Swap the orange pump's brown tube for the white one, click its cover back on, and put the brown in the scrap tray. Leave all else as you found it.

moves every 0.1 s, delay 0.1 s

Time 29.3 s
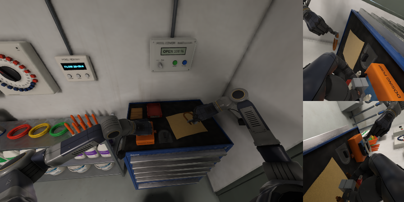C538 R567615350486591540405499468009t515529624i516560625m507545562r490542556l478542551e610599274 L492622336502585553400506493008t516470624i516438625m506455563r490458556l478458551e395596280

hold
hold
R498500500
L499500499
R498500499
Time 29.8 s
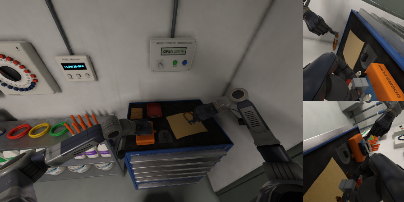C538 R567615351486591540405500468009t515529624i516560625m507545562r490542556l478542551e610598274 L492622336502585552400506493008t516470624i516438625m506455563r490458556l478458551e395596281

L499500499
hold
hold
L499501498501500500500
L498503497502500499500
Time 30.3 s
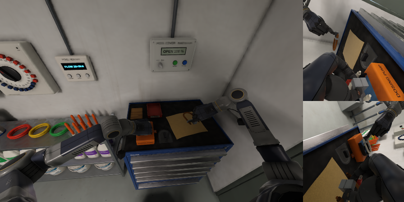C538 R567615351486591540405500468009t515529624i516560625m507545562r490542556l478542551e610599274 L492623336502585553400506493008t516470624i516438625m506455563r490458556l478458551e395596280

L498504497
L498503498501501499500
L498502499501502500500
L498501500500502500500
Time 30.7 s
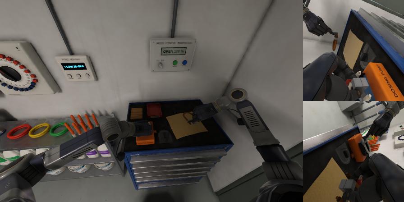C538 R567615351486591540405500468009t515529624i516560625m507545562r490542556l478542551e610599275 L492624336503584554400507494008t516470624i516438625m506455563r490458556l478458551e395597278

hold
L498500500
hold
hold
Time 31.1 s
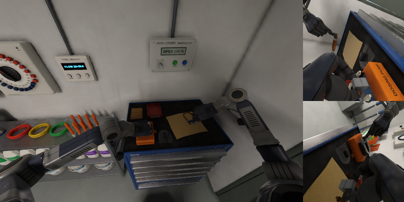C538 R567615351486591540405500468009t515529624i516560625m507545562r490542556l478542551e610599274 L491625336504584554400507496008t516470624i516438625m506455563r490458556l478458551e394597278

hold
hold
L499500498
L498500498
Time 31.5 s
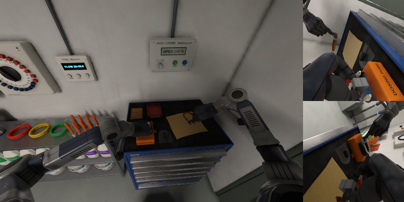C538 R567615351486591540405500468009t515529624i516560625m507545562r490542556l478542551e610599274 L491625336504584554400507496008t516470624i516438625m506455563r490458556l478458551e394597278

L498500498500500501500
L499501499500499502500
L500501500500497502500
L500501501499496502500
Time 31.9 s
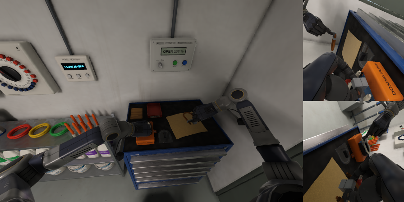C538 R567615351486591540405500468009t515529624i516560625m507545562r490542556l478542551e610599275 L491625336502584554400505495008t516470624i516438625m506455563r490458556l478458551e394597278

hold
L500500500499500501500
L500501499498500502500
L500502499498501502500
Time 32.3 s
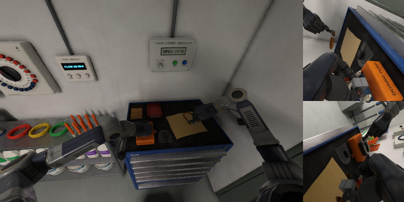C538 R567615351486591540405500468009t515529624i516560625m507545562r490542556l478542551e610599275 L491626336499585552400503492008t516470624i516438625m506455563r490458556l478458551e396597280

L500504500
L500505499499500500500
L500506499499500500500
L500505499
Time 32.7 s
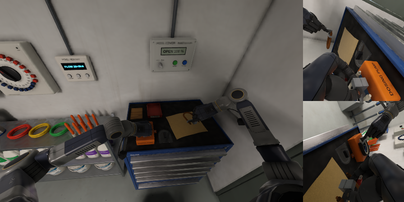C538 R567615351486591540405500468009t515529624i516560625m507545562r490542556l478542551e610599274 L491628336498586550400501493008t516470624i516438625m506455563r490458556l478458551e396596281

L500504498
L499503498
hold
hold
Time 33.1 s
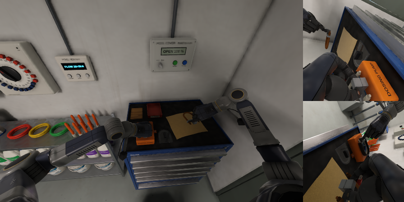C538 R567615351486591540405500468009t515529624i516560625m507545562r490542556l478542551e610599275 L491629336498586550400501493008t515469624i516438625m506455563r490458556l478458551e397597281

Ri503483494r499501500 Lt501492498i501508498
Lt501500500i500501500
Lt500502500i500499500
Lt500503500i500497500
Lt500503500i500496500
